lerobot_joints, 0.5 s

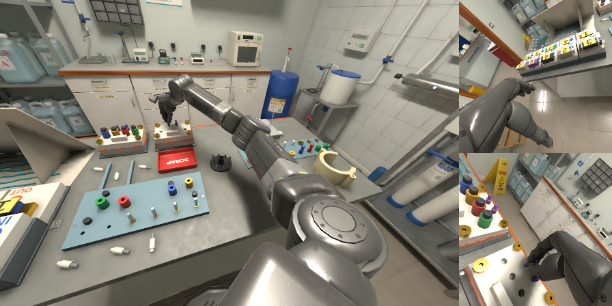R joints 83 39 -56 56 58 -62 12, 721 -366 95, 12 0 -99, 99 0 12, 1, tips 15 38 124, 24 51 125, 6 56 126, -10 43 56, -22 42 51. L joints 74 112 -23 101 111 -96 2, 261 523 329, -1 0 -100, -100 0 1, 96, tips 15 12 123, 21 -106 124, 4 -106 125, -13 -107 122, -28 -104 102. Torso joints 228. Base. Head -48 38. Camera 101 -64 473, 46 -59 -66, -74 -67 8
{"right_j1.pos": 83.2, "right_j2.pos": 39.2, "right_j3.pos": -56.4, "right_j4.pos": 55.7, "right_j5.pos": 58.4, "right_j6.pos": -61.6, "right_j7.pos": 11.9, "right_grip.pos": 1, "right_thumb_x.pos": 14.6, "right_thumb_y.pos": 38.1, "right_thumb_z.pos": 124.5, "right_index_x.pos": 23.7, "right_index_y.pos": 51.5, "right_index_z.pos": 125.3, "right_middle_x.pos": 6.5, "right_middle_y.pos": 55.8, "right_middle_z.pos": 125.5, "right_ring_x.pos": -10.2, "right_ring_y.pos": 43.0, "right_ring_z.pos": 56.1, "right_little_x.pos": -22.0, "right_little_y.pos": 42.1, "right_little_z.pos": 51.0, "left_j1.pos": 73.5, "left_j2.pos": 112.1, "left_j3.pos": -22.7, "left_j4.pos": 101.2, "left_j5.pos": 110.6, "left_j6.pos": -95.9, "left_j7.pos": 2.2, "left_grip.pos": 100, "left_thumb_x.pos": 15.1, "left_thumb_y.pos": 12.0, "left_thumb_z.pos": 123.1, "left_index_x.pos": 21.1, "left_index_y.pos": -105.7, "left_index_z.pos": 124.2, "left_middle_x.pos": 4.0, "left_middle_y.pos": -106.2, "left_middle_z.pos": 125.3, "left_ring_x.pos": -12.5, "left_ring_y.pos": -106.9, "left_ring_z.pos": 121.5, "left_little_x.pos": -28.1, "left_little_y.pos": -104.4, "left_little_z.pos": 102.2, "t1.pos": 228.3, "forward.pos": 0.0, "left.pos": 0.0, "turn_left.pos": 0.0, "pan.pos": -48.2, "tilt.pos": 37.6}

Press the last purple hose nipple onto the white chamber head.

{"right_j1.pos": 82.8, "right_j2.pos": 39.2, "right_j3.pos": -56.4, "right_j4.pos": 55.7, "right_j5.pos": 58.3, "right_j6.pos": -61.2, "right_j7.pos": 12.0, "right_grip.pos": 0, "right_thumb_x.pos": 15.7, "right_thumb_y.pos": 47.3, "right_thumb_z.pos": 121.6, "right_index_x.pos": 22.2, "right_index_y.pos": 46.8, "right_index_z.pos": 123.8, "right_middle_x.pos": 6.2, "right_middle_y.pos": 48.8, "right_middle_z.pos": 121.6, "right_ring_x.pos": -10.7, "right_ring_y.pos": 42.6, "right_ring_z.pos": 56.4, "right_little_x.pos": -21.7, "right_little_y.pos": 42.1, "right_little_z.pos": 50.9, "left_j1.pos": 73.5, "left_j2.pos": 112.1, "left_j3.pos": -22.7, "left_j4.pos": 101.2, "left_j5.pos": 110.6, "left_j6.pos": -95.9, "left_j7.pos": 2.2, "left_grip.pos": 100, "left_thumb_x.pos": 15.1, "left_thumb_y.pos": 12.0, "left_thumb_z.pos": 123.1, "left_index_x.pos": 21.1, "left_index_y.pos": -105.6, "left_index_z.pos": 124.2, "left_middle_x.pos": 4.0, "left_middle_y.pos": -106.2, "left_middle_z.pos": 125.3, "left_ring_x.pos": -12.5, "left_ring_y.pos": -106.9, "left_ring_z.pos": 121.5, "left_little_x.pos": -28.1, "left_little_y.pos": -104.4, "left_little_z.pos": 102.2, "t1.pos": 228.3, "forward.pos": -0.1, "left.pos": -0.2, "turn_left.pos": 0.0, "pan.pos": -48.1, "tilt.pos": 37.5}
